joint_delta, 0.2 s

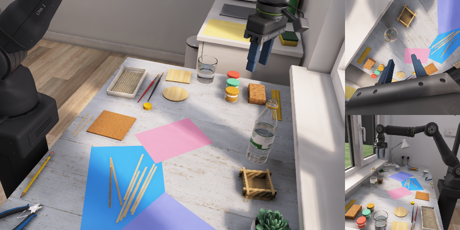R joints 82 48 42 0 91 -143, 116 -683 324, 0 1 -100, -87 49 1, 48. Camera -655 -639 693, 79 16 -60, 25 -97 7

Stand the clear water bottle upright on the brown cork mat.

R496590378501527369500
